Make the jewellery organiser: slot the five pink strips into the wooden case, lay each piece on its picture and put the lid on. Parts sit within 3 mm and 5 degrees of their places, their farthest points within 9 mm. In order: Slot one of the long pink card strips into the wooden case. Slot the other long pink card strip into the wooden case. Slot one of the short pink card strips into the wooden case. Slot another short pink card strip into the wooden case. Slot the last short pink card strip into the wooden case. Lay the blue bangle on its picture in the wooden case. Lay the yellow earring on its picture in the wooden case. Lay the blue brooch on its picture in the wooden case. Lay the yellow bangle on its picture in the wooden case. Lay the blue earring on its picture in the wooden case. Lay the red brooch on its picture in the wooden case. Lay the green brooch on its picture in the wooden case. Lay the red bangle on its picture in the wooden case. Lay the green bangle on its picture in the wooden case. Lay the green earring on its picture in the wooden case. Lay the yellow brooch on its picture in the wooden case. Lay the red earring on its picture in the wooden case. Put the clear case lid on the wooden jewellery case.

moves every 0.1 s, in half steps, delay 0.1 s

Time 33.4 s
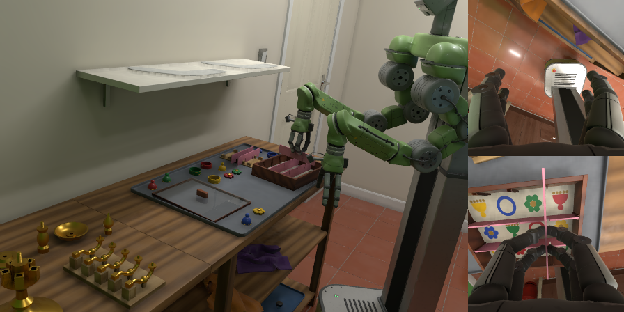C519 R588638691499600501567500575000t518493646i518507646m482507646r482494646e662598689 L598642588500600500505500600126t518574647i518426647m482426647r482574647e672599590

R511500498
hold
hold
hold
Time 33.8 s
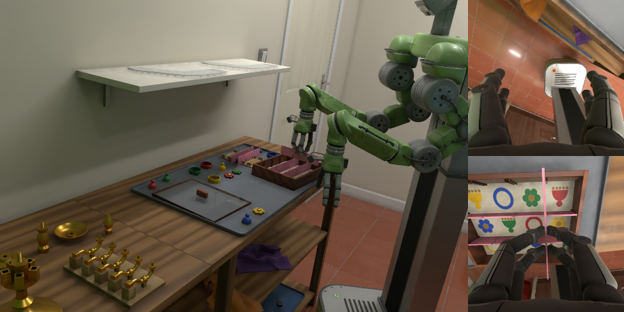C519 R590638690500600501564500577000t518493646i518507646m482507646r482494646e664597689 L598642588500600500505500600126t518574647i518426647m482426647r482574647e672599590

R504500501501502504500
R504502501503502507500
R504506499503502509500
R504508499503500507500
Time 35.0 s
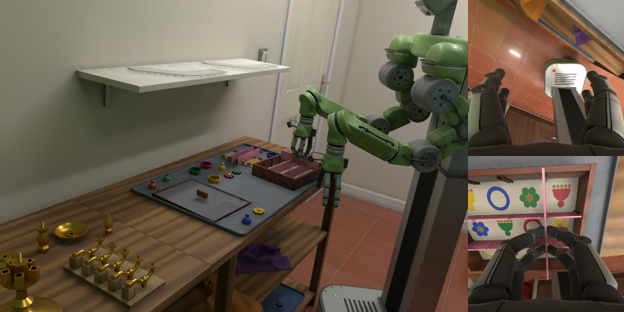C519 R590644690499600500564501577000t518493646i518507646m482507646r482494646e665601689 L598642588500600500505500600126t518574647i518426647m482426647r482574647e672599590

R502528500
R502526500
R502522500
R502518500
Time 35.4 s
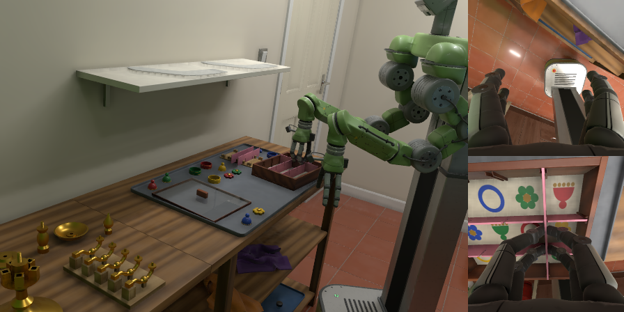C519 R590649690500600499564501577000t518493646i518507646m482507646r482494646e665604689 L598642588500600500505500600126t518574647i518426647m482426647r482574647e672599590

R500510500
R502506500
hold
hold
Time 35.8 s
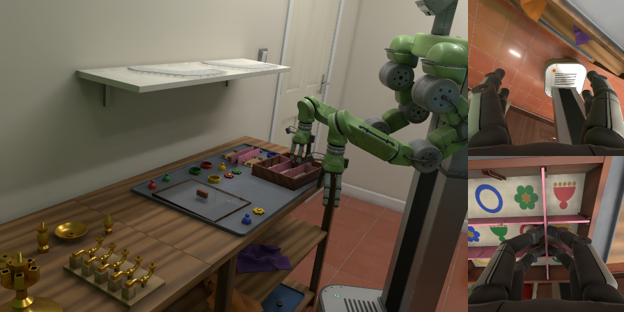C519 R590650690499600500564501577000t518493646i518507646m482507646r482494646e666605689 L598642588500600500505500600126t518574647i518426647m482426647r482574647e672599590

R502504500t500507497i500490495m500491496r500509496
R502502500t500499500i500499500m500499500r500501500
R502500500i500501500m500501500r500499500
R502494500t500498500i500501500m500501500r500498500
R502482500t500498500i500502500m500502500r500498500
R498470500500502500500t500498500i500502500m500502500r500498500
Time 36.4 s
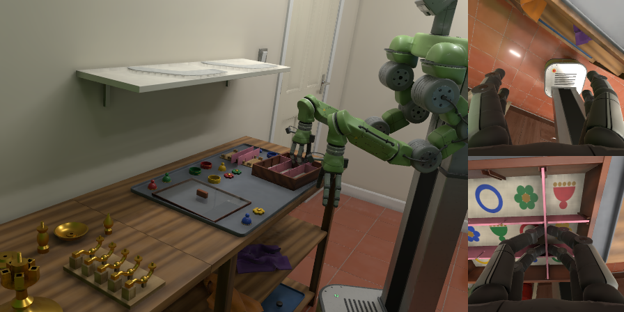C519 R590650690500600499564501577001t518491646i518509647m482509647r482492647e666605689 L598642588500600500505500600126t518574647i518426647m482426647r482574647e672599590

R489470504500510500500t500496500i500504500m500504500r500495500
R476476508500520500500i500504500
R463488512500530500500t500497500
R453494514500538500500
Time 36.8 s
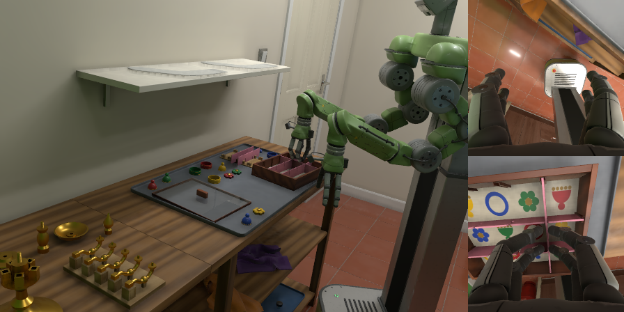C519 R588645691500600499569501572008t518488646i518512647m482512647r482488647e662602689 L598642588500600500505500600126t518574647i518426647m482426647r482574647e672599590

R448498518500540500500i500501500m500501500
R448498518500540502500
R448498518500540502500
R450498518502542502500
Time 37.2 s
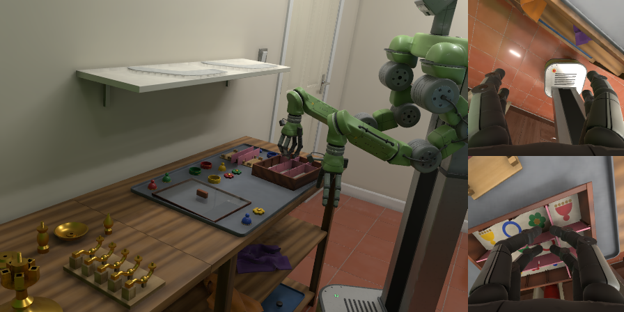C519 R577644694500600499586500551011t518486646i518514647m482514647r482486647e652602690 L598642588500600500505500600126t518574647i518426647m482426647r482574647e672599590

R451498516502542500500
R451498516500540500500
R449498516500540502500
R449498516500540502500
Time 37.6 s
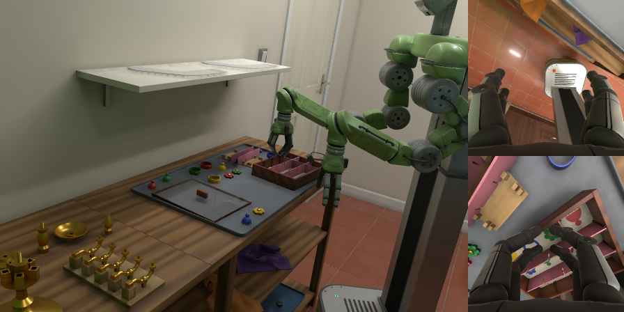C519 R567644698500600500597500523011t518486646i518514647m482514647r482486647e641602691 L598642588500600500505500600126t518574647i518426647m482426647r482574647e672599590

R451498516502542502500
R450498518500542500500
R450498518500540500500
R448498518500540502500
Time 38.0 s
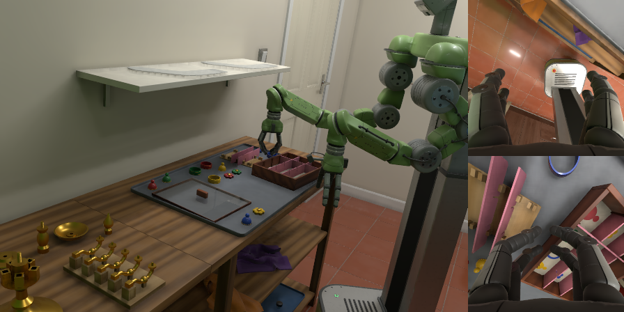C519 R556645701500600500600500494011t518486646i518514647m482514647r482486647e630601693 L598642588500600500505500600126t518574647i518426647m482426647r482574647e672599590

R449498516502540502500
R451498516500540502500
R453498514500540502500
R457500515500536502500
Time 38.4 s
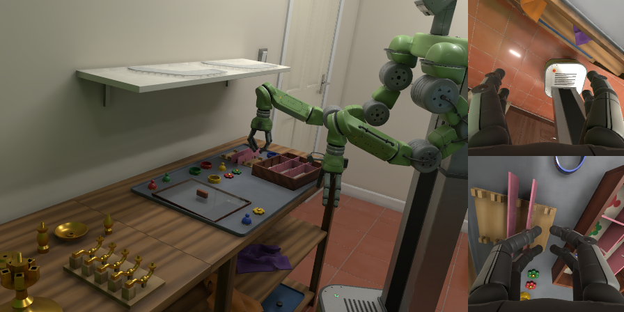C519 R545645705500600500594500466011t518486646i518514647m482514647r482486647e620598695 L598642588500600500505500600126t518574647i518426647m482426647r482574647e672599590

R468500511502528500500
R479500507500520502500
R489498502500510502500
hold
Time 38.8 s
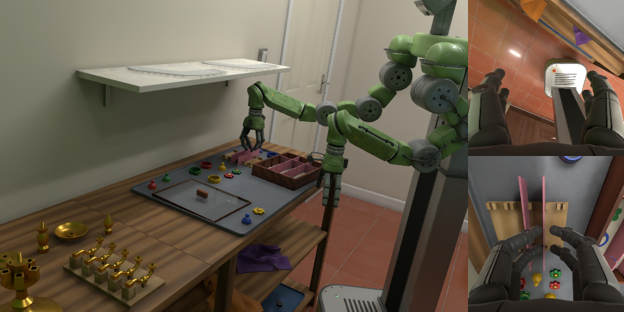C519 R537645707500600500585499447011t518486646i518514647m482514647r482486647e613595697 L598642589500600500505500600126t518574647i518426647m482426647r482574647e672599590

R502498500
hold
R502502500
R502518498
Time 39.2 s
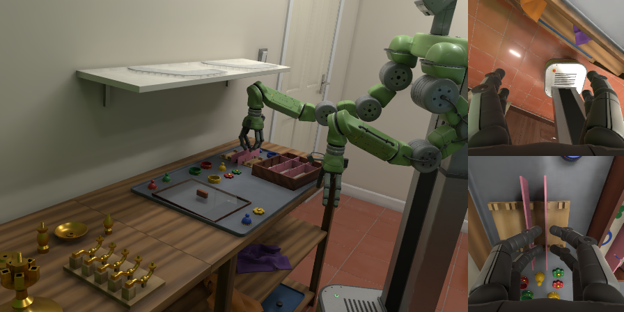C519 R537645707500600500584500446011t518486646i518514647m482514647r482486647e612595697 L598642588500600500505500600126t518574647i518426647m482426647r482574647e672599590

R503532496502502500500t500502500i500497500m500497500r500503500
R503530496t500505500i500495500m500495500r500505500
R500514498m500495500r500505500
R502504498t500505500i500495500m500495500r500505500
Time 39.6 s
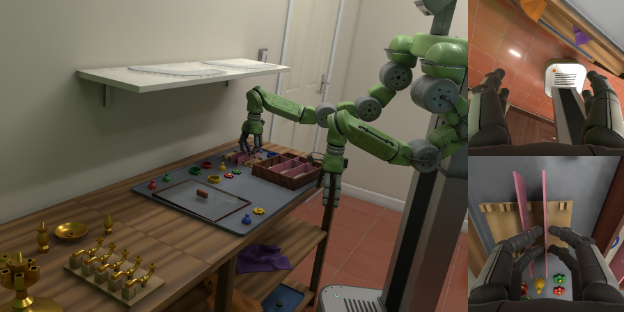C519 R537650707500600500584500445006t518489646i518511647m482511647r482489647e613597696 L598642588500600500505500600126t518574647i518426647m482426647r482574647e672599590

R502502500t500505500i500495500m500495500r500505500
Ri500495500m500495500r500505500
R502500500t500503498i500495497m500495497r500505497
Rt500507495i500487493m500487493r500512493
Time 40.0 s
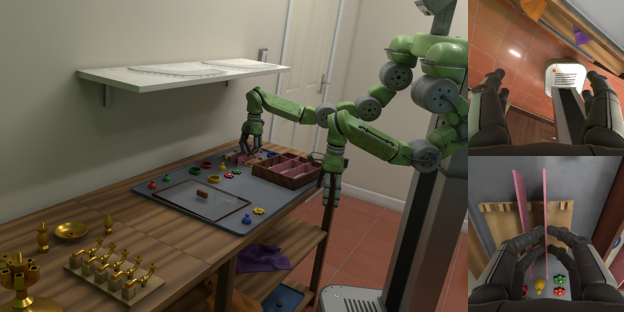C519 R537651707499600500584501445000t518492647i518508648m482508648r482492648e613597696 L598642588500600500505500600126t518574647i518426647m482426647r482574647e672599590

Rt500512493i500481489m500481489r500519489
Rt500513494r500519490
hold
R502494498t500512494
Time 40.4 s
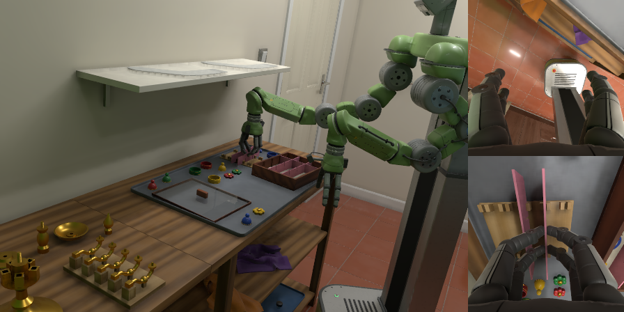C519 R537651707500600500584500445000t518493646i518507646m482507646r482493646e613597696 L598642589500600500505500600126t518574647i518426647m482426647r482574647e672599590

R502488498
R502480500
R502476500
R504472501503500505500
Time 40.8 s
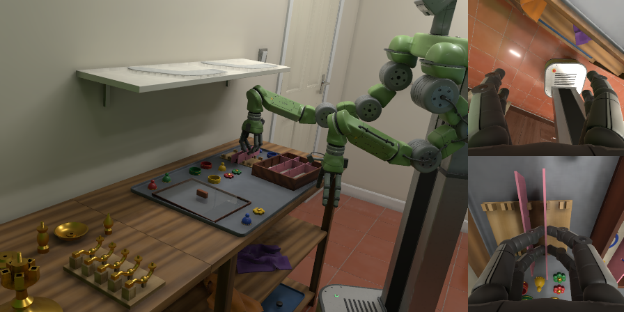C519 R537648707500600500584501445000t518493646i518507646m482507646r482493646e613597696 L598642588500600500505500600126t518574647i518426647m482426647r482574647e672599590

R504470499508500513500
R507466495515498521500
R512460492518494527500
R520464487513484520500
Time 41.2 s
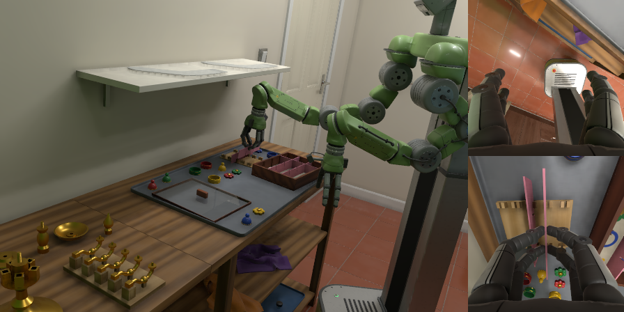C519 R537642707489599507584513447000t518493646i518507646m482507646r482493646e617599695 L598642589500600500505500600126t518574647i518426647m482426647r482574647e672599590

R531478483505474507500
R534490477497466491500
R537498476494464485500
R537500476493464483500
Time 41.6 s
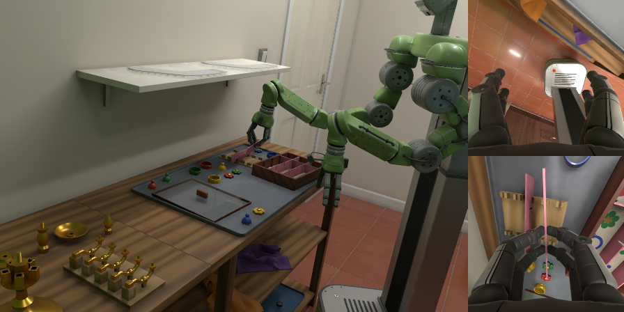C519 R543638703484598507592517464000t518493646i518507646m482507646r482493646e625603692 L598642588500600500505500600126t518574647i518426647m482426647r482574647e672599590

R537500476495464481500
R538498476497464481500
R539496474499462484500
R541498474498462488500e513494492 Le498498500
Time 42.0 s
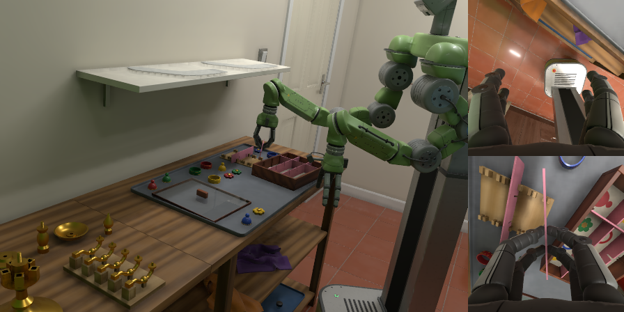C519 R550638698495600502599505488000t518493646i518507646m482507646r482493646e626600692 L598642588500600500505500600126t518574647i518426647m482426647r482574647e672599590

R541498472499462494500e522498489
R541500472498460498500e534498489 Le500498500
R543500473500458498500
R545500473500460498500
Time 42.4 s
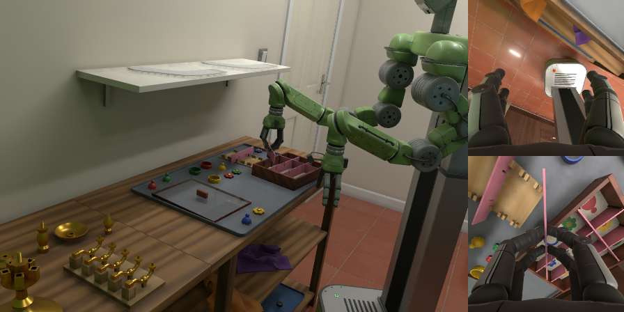C519 R558638692499600500599501516000t518493646i518507646m482507646r482493646e632598690 L598642588500600500505500600126t518574647i518426647m482426647r482574647e672599590

R543500471500460500500
R541500472500460500500
R541500472500460498500
R543498473498460498500
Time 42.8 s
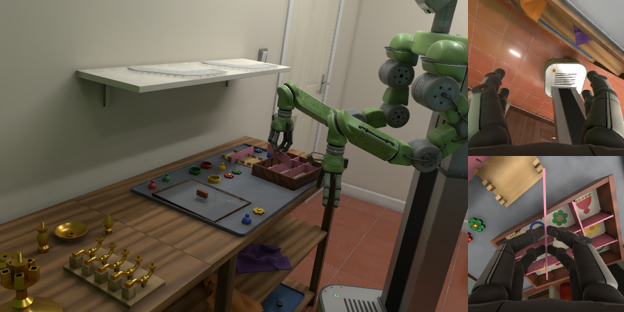C519 R567638686499600501590501544000t518493646i518507646m482507646r482493646e640599688 L598642588500600500505500600126t518574647i518426647m482426647r482574647e672599590

R543498473498460500500
R543500473500460500500
R541500474500462500500
R534498477500468498500
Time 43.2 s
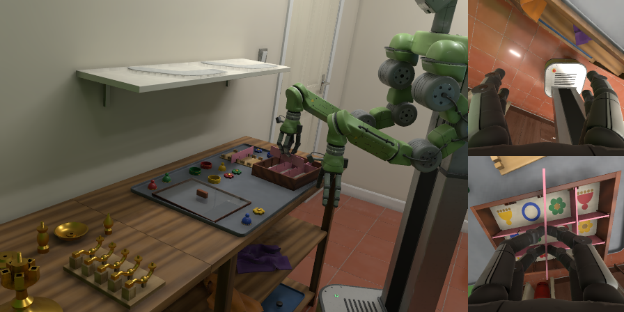C519 R576638681499600500574500567000t518493646i518507646m482507646r482493646e648599687 L598642588500600500505500600126t518574647i518426647m482426647r482574647e672599590

R525498484500478498500
R514500490500488500500
R507500497498494500500
hold
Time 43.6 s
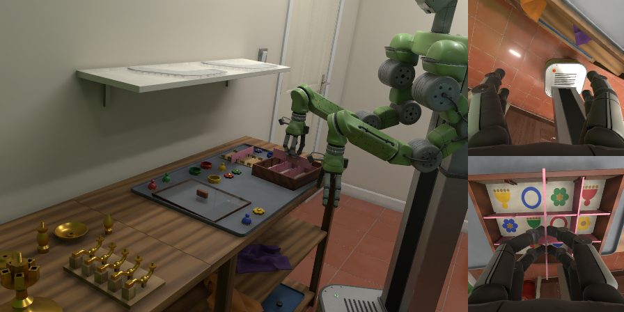C519 R580638678499600500564500577000t518493646i518507646m482507646r482493646e653598686 L598642588500600500505500600126t518574647i518426647m482426647r482574647e672599590

hold
hold
R502500500503502505500
R502500500507502509500
R504506501507500509500
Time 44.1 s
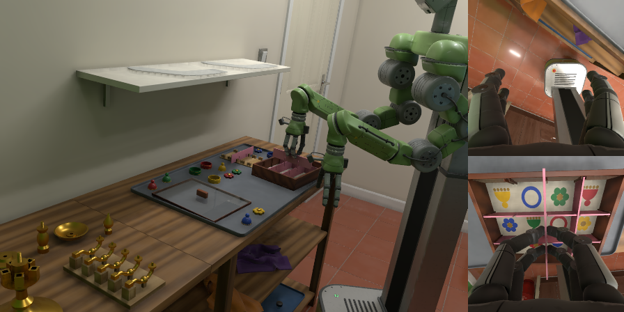C519 R580638678499600500563501577000t518493646i518507646m482507646r482493646e654598686 L598642588500600500505500600126t518574647i518426647m482426647r482574647e672599590

R504510499505500507500
R507510497
R507508495
R504508499498500498500
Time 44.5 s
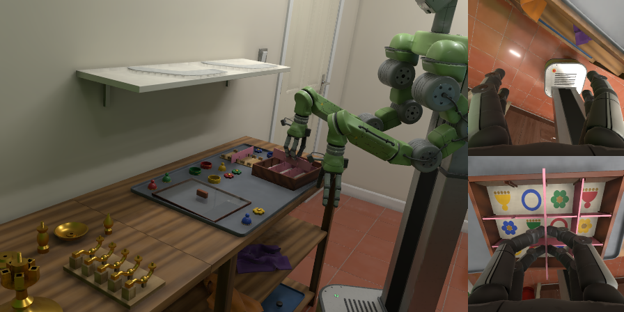C519 R580640678494600504564501577000t518493646i518507646m482507646r482493646e656601686 L598642588500600500505500600126t518574647i518426647m482426647r482574647e672599590

R502512500495500495500
R500518502493500495500
R500524502495500495500
R500528502
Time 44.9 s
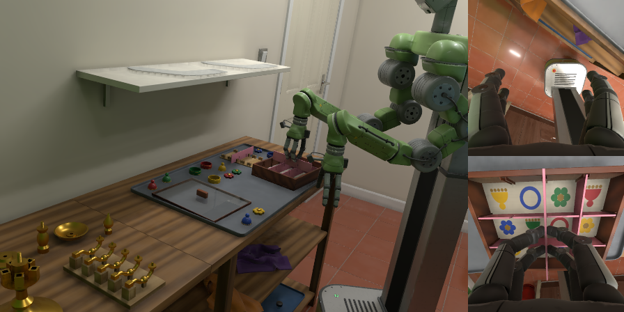C519 R580642678496600501564501577000t518493646i518507646m482507646r482493646e656602686 L598642588500600500505500600126t518574647i518426647m482426647r482574647e672599590

R502530502500500498500
R502528500
R502526500
R502522500
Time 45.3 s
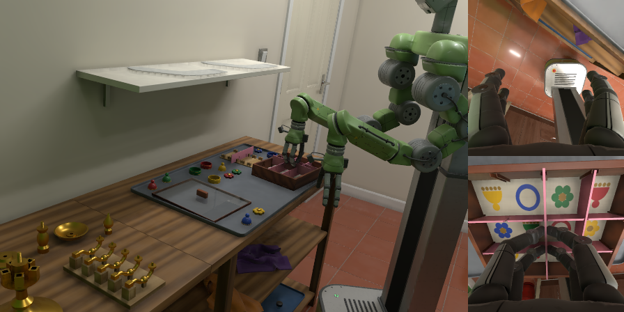C519 R580648678499600500564501577000t518493646i518507646m482507646r482493646e655604686 L598642588500600500505500600126t518574647i518426647m482426647r482574647e672599590

R502518500
R502512502
hold
hold
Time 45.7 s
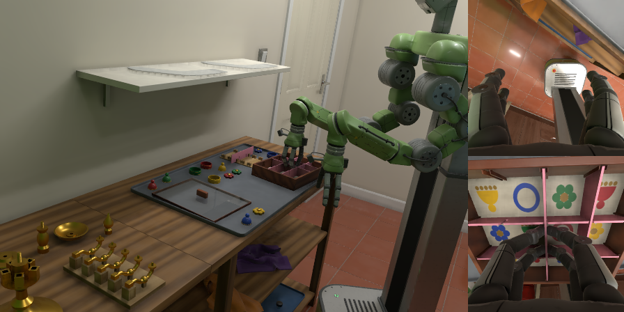C519 R580651678498600500563501577000t518493646i518507646m482507646r482493646e655606686 L598642588500600500505500600126t518574647i518426647m482426647r482574647e672599590

hold
R502504500t500509496i500487494m500487494r500514494
R502502500t500503498i500495498m500495498r500505498
R502498500t500499500i500501500m500501500r500499500
R502494500t500499500i500501500m500501500r500499500
R502482500t500498500i500502500m500501500r500498500
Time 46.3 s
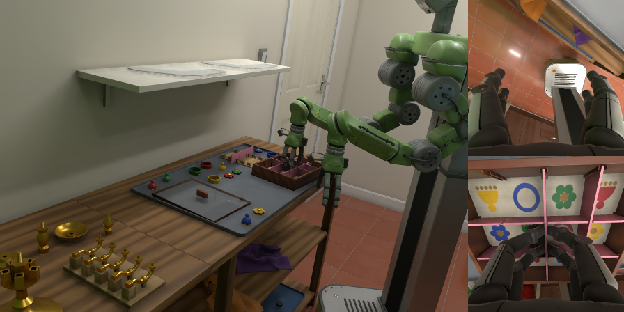C519 R580650678498600500564501577000t518492646i518508646m482508646r482492646e655606686 L598642588500600500505500600126t518574647i518426647m482426647r482574647e672599590

R500470502500502500500t500498500i500502500m500502500r500498500
R493468507500508500500t500497500i500503500m500503500r500497500
R481474515500518500500i500503500r500497500
R468486523500528500500t500497500i500503500m500503500r500497500
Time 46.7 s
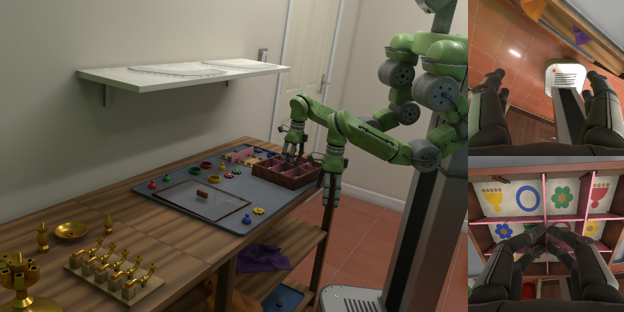C519 R579646678498600500565501576005t518490646i518510646m482510646r482490646e654603686 L598642588500600500505500600126t518574647i518426647m482426647r482574647e672599590

R461494528500534500500r500497500
R456498531500538500500i500502500m500502500
R456498531500538502500
R458498532500538502500
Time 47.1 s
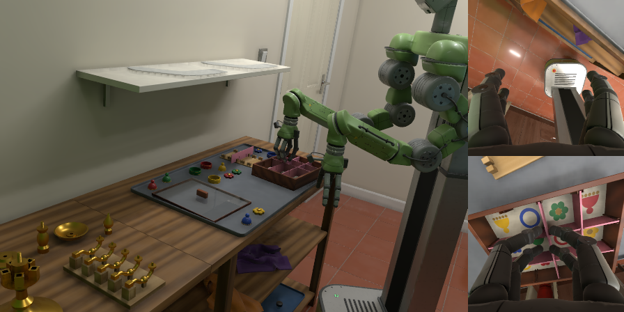C519 R571644684499600500580500559010t518487646i518513646m482513646r482487646e646602687 L598642588500600500505500600126t518574647i518426647m482426647r482574647e672599590

R458498532500538500500
R456498531500538500500
R456498531502538500500
R458498532502538502500
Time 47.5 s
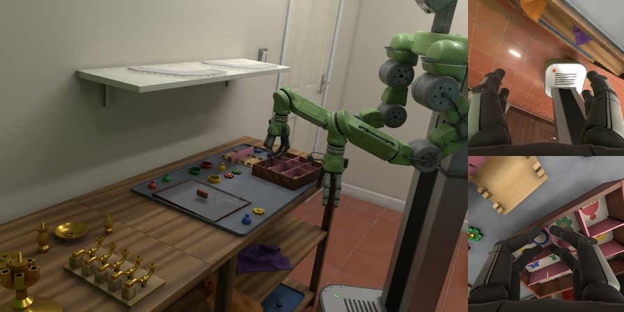C519 R562644690500600500594500535011t518487646i518514646m482514646r482486646e637601689 L598642588500600500505500600126t518574647i518426647m482426647r482574647e672599590

R456498531500536502500
R458498532500536502500
R458498532500538500500
R457498529500538500500
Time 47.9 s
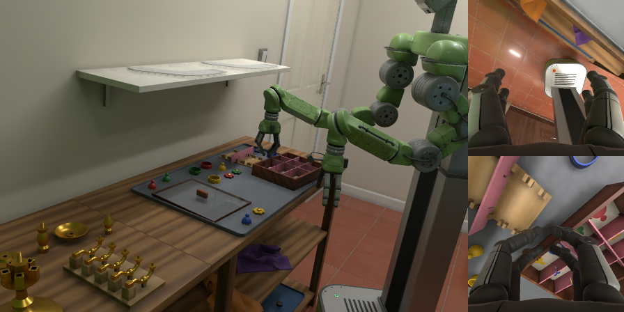C519 R553644696500600501600500510011t518487646i518514646m482514646r482486646e628600691 L598642588500600500505500600126t518574647i518426647m482426647r482574647e672599590

R457498529500538502500
R457498529502538502500
R458498532500538502500
R458496532500538502500
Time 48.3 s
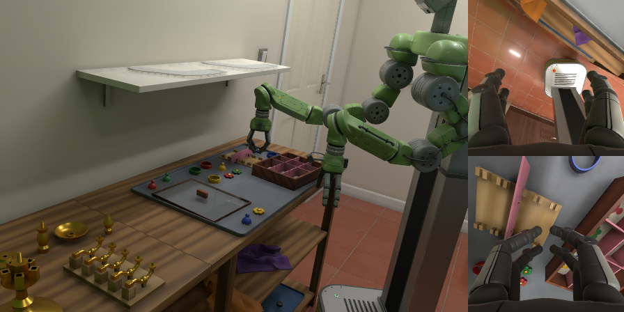C519 R544644703500600501598500482011t518487646i518514646m482514646r482486646e619597694 L598642588500600500505500600126t518574647i518426647m482426647r482574647e672599590

R458498532500536502500
R461500528502534502500
R465500527500532500500
R472500520500526500500
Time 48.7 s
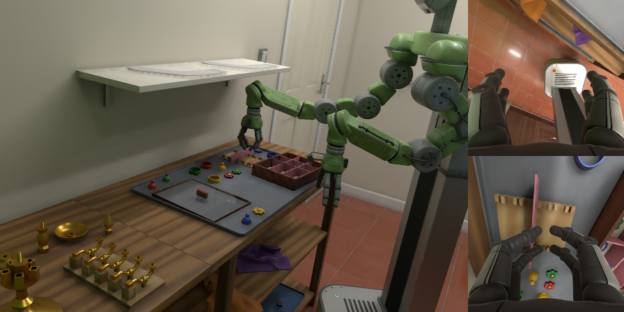C519 R535645709500600501591500458011t518487646i518514646m482514646r482486646e610592698 L598642589500600500505500600126t518574647i518426647m482426647r482574647e672599590

R482498513500518502500
R493500505
hold
R502496500
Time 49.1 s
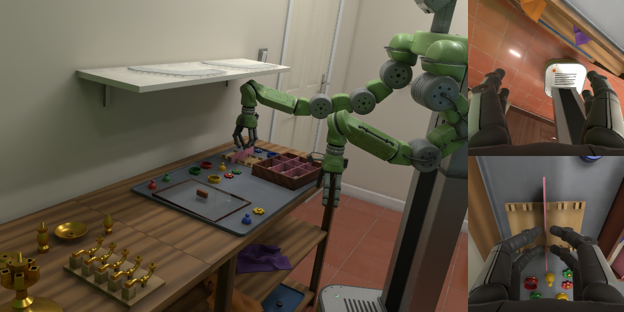C519 R530645712500600500584500445011t518487646i518514646m482514646r482486646e606588700 L598642589500600500505500600126t518574647i518426647m482426647r482574647e673599590

hold
hold
hold
R501518496
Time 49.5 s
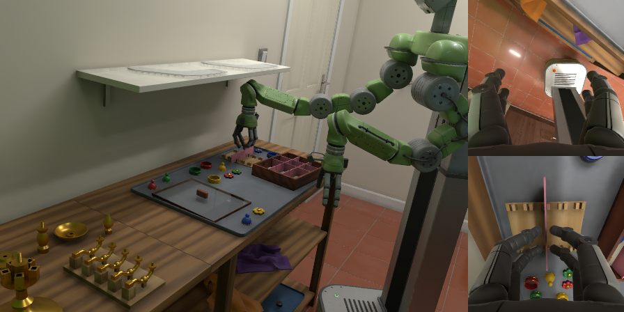C519 R530645712500600500584500446011t518487646i518514646m482514646r482486646e606588700 L598642588500600500505500600126t518574647i518426647m482426647r482574647e673599590

R499536494t500501500i500498500m500498500r500502500
R499532494t500504500i500496500m500496500r500504500
R500514498
R502504498i500496500m500496500r500504500
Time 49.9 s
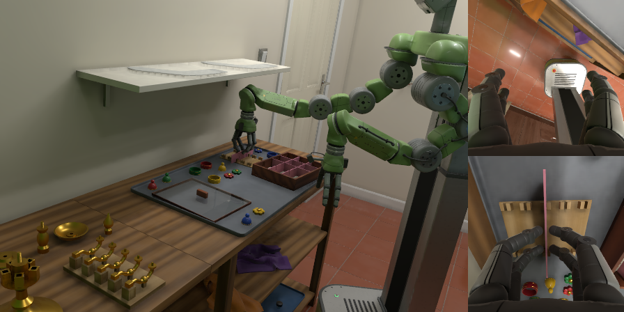C519 R529650711500600500584500446007t518489646i518512646m482512646r482488646e606589699 L598642589500600500505500600126t518574647i518426647m482426647r482574647e673599590

Rt500504500i500496500m500496500r500504500
R502500498i500496500m500496500r500504500
Rt500504500i500496500m500496500r500504500
Rt500501500i500497499m500497499r500503499
Rt500506497i500490495m500490495r500510495
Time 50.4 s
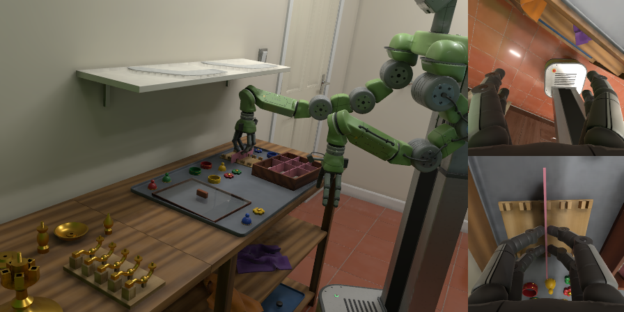C519 R529651711500600500584500446000t518492647i518509647m482508647r482492647e606590699 L598642588500600500505500600126t518574647i518426647m482426647r482574647e673599590

Rt500511494i500483491m500483491r500517491
R502492500t500513493i500481490m500481490r500519490
R502484500t500512494
R502476500
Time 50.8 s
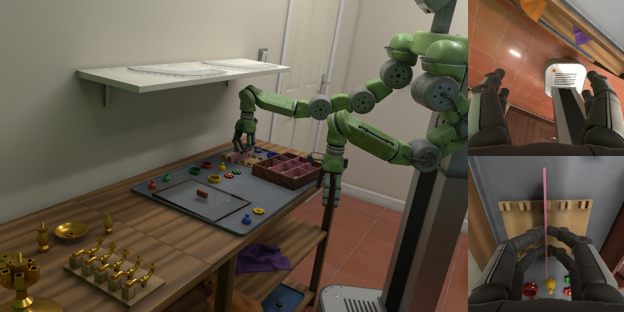C519 R529650711500600500584500446000t518493646i518507646m482507646r482493646e606590699 L598642589500600500505500600126t518574647i518426647m482426647r482574647e672599590

R504474499502502500500
R504474499507502509500
R504474499511500518500
R505472497516498525500
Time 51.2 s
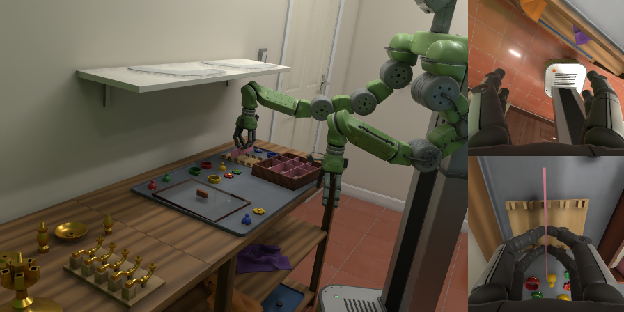C519 R529645711496600503583505445000t518493646i518507646m482507646r482493646e607590699 L598642589500600500505500600126t518574647i518426647m482426647r482574647e673599590

R507468495519498530500
R514470486518490527500
R524474478513482520500
R530484468505472505500
